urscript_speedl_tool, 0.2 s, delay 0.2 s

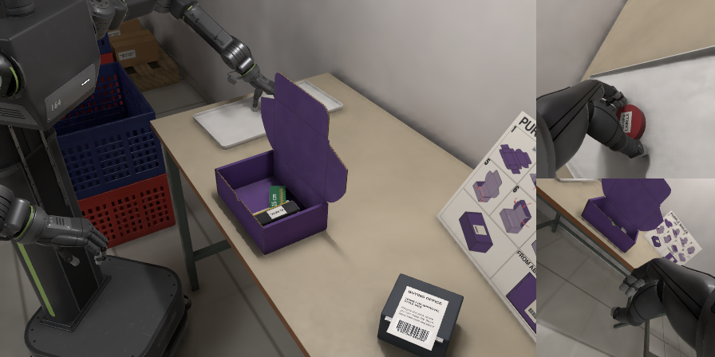R -354 653 640, 9 100 3, 91 -9 39, 26, tips 13 20 104, 18 59 106, 4 58 105, -11 59 102, -23 61 92. L -23 786 1404, 2 100 -1, -98 2 21, 71, tips 13 2 105, 18 -81 105, 3 -81 105, -11 -82 102, -24 -82 89. Base. Camera 802, -2 60 80, 100 3 0

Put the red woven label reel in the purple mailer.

speedl(in_tool([0.000, 0.000, 0.000, 0.00, 0.00, 0.00]), a=5) # right
rq_move(173) # right
set_thumb([0.000, 0.000, 0.000]) # right
set_index([0.000, 0.000, 0.000]) # right
set_middle([0.000, 0.000, 0.000]) # right
set_ring([0.000, 0.000, 0.000]) # right
set_little([0.000, 0.000, 0.000]) # right
speedl(in_tool([0.000, 0.000, 0.000, 0.00, 0.00, 0.00]), a=5) # left
rq_move(57) # left
set_thumb([0.000, -0.023, 0.000]) # left
set_index([0.000, 0.026, 0.000]) # left
set_middle([0.000, 0.030, 0.000]) # left
set_ring([0.000, 0.019, 0.002]) # left
set_little([0.000, 0.011, 0.003]) # left
set_base([0.000, 0.000, 0.00])
